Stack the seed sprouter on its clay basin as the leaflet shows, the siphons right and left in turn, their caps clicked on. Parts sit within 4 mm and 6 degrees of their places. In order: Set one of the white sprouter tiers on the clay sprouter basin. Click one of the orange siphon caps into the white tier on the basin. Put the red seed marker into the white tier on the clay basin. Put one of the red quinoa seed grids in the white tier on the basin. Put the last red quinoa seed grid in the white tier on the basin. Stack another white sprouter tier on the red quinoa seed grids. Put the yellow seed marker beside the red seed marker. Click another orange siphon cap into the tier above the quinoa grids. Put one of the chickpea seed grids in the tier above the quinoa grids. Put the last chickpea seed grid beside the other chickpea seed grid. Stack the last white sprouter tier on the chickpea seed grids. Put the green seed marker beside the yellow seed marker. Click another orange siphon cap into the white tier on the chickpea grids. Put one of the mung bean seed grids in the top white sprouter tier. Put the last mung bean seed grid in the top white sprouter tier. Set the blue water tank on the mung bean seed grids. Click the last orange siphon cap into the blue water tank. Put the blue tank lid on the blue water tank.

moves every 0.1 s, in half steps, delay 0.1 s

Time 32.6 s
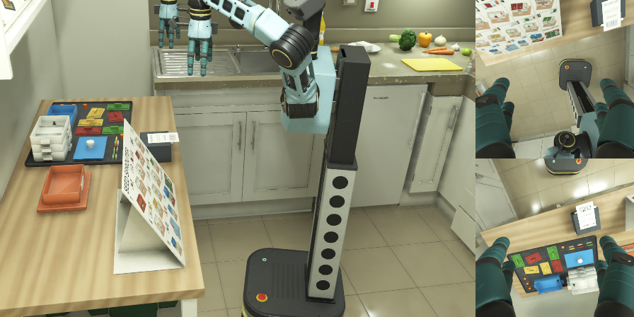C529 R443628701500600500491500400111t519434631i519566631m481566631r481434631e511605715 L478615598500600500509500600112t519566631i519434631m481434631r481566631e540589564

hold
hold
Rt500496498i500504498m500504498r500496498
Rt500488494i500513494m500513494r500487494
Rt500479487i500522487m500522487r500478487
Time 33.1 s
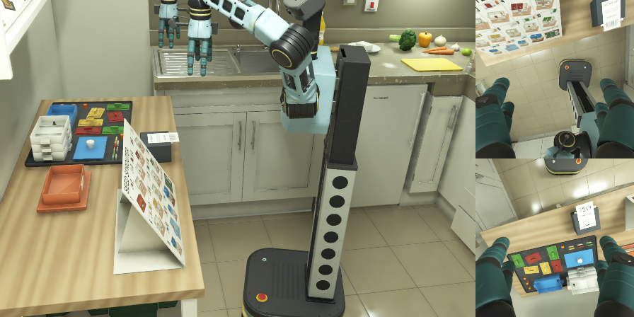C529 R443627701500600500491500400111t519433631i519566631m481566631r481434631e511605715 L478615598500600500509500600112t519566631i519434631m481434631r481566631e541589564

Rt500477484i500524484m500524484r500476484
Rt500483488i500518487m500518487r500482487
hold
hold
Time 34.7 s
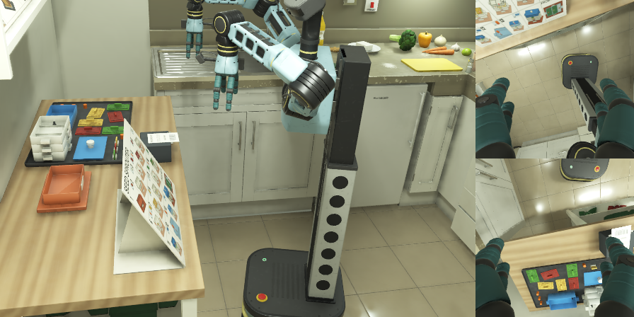C529 R464649737499600499499499400111t519429628i519570628m481570628r481430628e533604764 L499640591499600501515499599112t519566631i519434631m481434631r481566631e553608544

R587584636500490498500t500512504i500483505m500483505r500517505e589604597 L551556488498504498500e533552476
R587586636t500496499i500507498m500507498r500493498 L534534492e523528488
R585586635503490496500i500509497m500509497r500491497e591616567 Le513512494
R585586635503492496500
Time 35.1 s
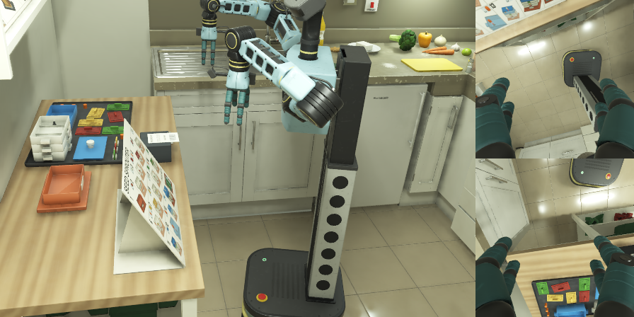C529 R477662758498600499504499400111t519435631i519562632m481562632r481438632e548619781 L507648589500600500517500599112t519566631i519434631m481434631r481566631e558619539

R585584635503490496500
R587586636503492496500
R587584636503492496500
R588584634503492496500
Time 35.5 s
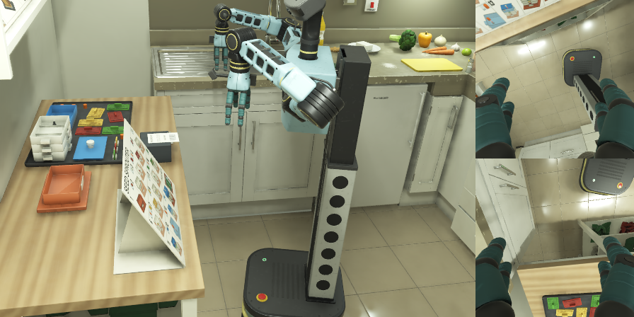C529 R490675779498600499509499400111t519430629i519570629m481570629r481430629e562638788 L507649589500600500517500599112t519566631i519434631m481434631r481566631e559619539

R585580627503492496500e575572494
R571566606503492496500
R555550580
R535530550
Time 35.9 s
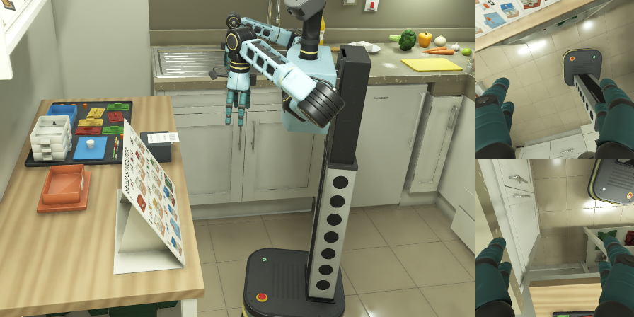C529 R501687797498600499513499401111t519430629i519570629m481570629r481430629e574651788 L507649589500600500517500599112t519566631i519434631m481434631r481566631e559619539

hold
hold
hold
hold
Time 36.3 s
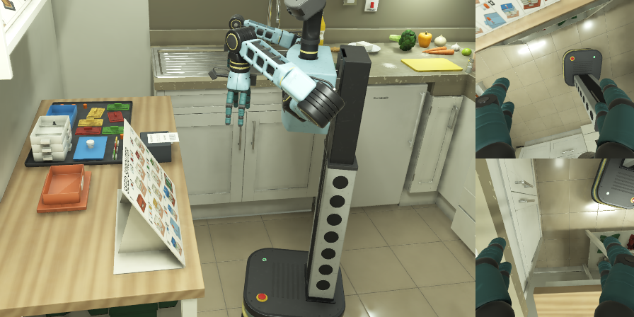C529 R504690802499600500514500401111t519430629i519570629m481570629r481430629e577653788 L507649589500600500517500599112t519566631i519434631m481434631r481566631e559619539

hold
hold
R504498499
L505500497
R505496497
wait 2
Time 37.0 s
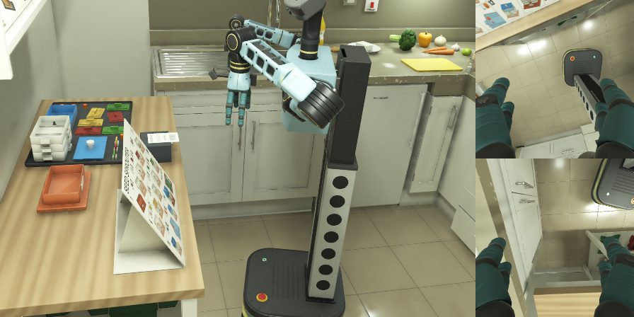C529 R505689802500600500514500401111t519430629i519570629m481570629r481430629e577653788 L507649589500600500517500599112t519566631i519434631m481434631r481566631e559619539

hold
hold
B500499502
B501498506
B501495513
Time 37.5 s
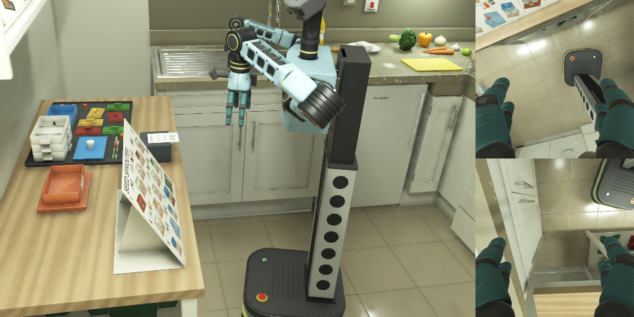C529 R504689802500600500514500401111t519430629i519570629m481570629r481430629e577653788 L508649589500600500516500599112t519566631i519434631m481434631r481566631e559620539

B502492521
B503489529
B504487536
B504484543
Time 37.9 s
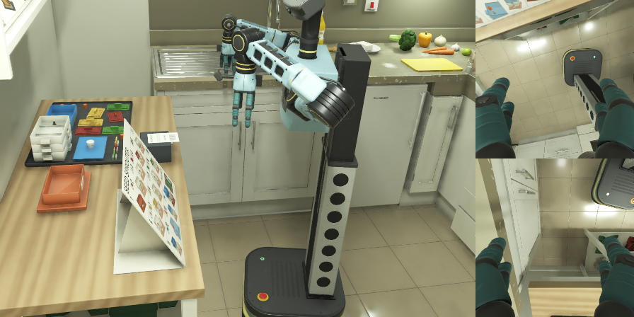C529 R494689800500600500521500402111t519430629i519570629m481570629r481430629e570653790 L512649587500600500510500600112t519566631i519434631m481434631r481566631e565620541

B505482549
R502500501 B506480555
B507478561
R500500500 B508476566
